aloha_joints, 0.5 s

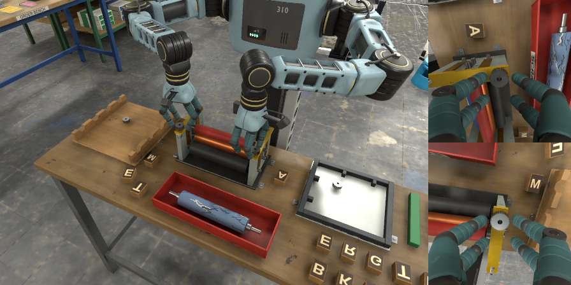R joints 87 33 -84 94 -92 95 -39, 492 -115 961, 0 0 -100, 17 -99 0, 32, tips 18 -24 131, 19 24 131, -19 24 131, -19 -24 131. L joints 83 29 -78 89 -97 98 52, 504 98 961, 0 0 -100, 99 -12 0, 32, tips 19 24 131, 19 -24 131, -19 -24 131, -19 24 131. Torso joints 679. Base. Camera 1025 273 1469, -65 -35 -67, -46 89 -1
[1.443, 0.500, -1.359, 1.552, -1.686, 1.715, 0.915, 0.29, 0.019, 0.024, 0.131, 0.019, -0.024, 0.131, -0.019, -0.024, 0.131, -0.019, 0.024, 0.131, 1.517, 0.585, -1.457, 1.642, -1.613, 1.657, -0.686, 0.29, 0.018, -0.024, 0.131, 0.019, 0.024, 0.131, -0.019, 0.024, 0.131, -0.019, -0.024, 0.131, 0.679, 0.000, 0.000, 0.000]

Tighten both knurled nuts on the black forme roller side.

[1.419, 0.483, -1.317, 1.470, -1.726, 1.735, 2.091, 0.29, 0.019, 0.024, 0.131, 0.019, -0.024, 0.131, -0.019, -0.024, 0.131, -0.019, 0.023, 0.131, 1.522, 0.596, -1.462, 1.585, -1.613, 1.652, -2.009, 0.29, 0.018, -0.024, 0.131, 0.019, 0.025, 0.131, -0.019, 0.023, 0.131, -0.019, -0.024, 0.131, 0.679, 0.000, 0.000, 0.000]
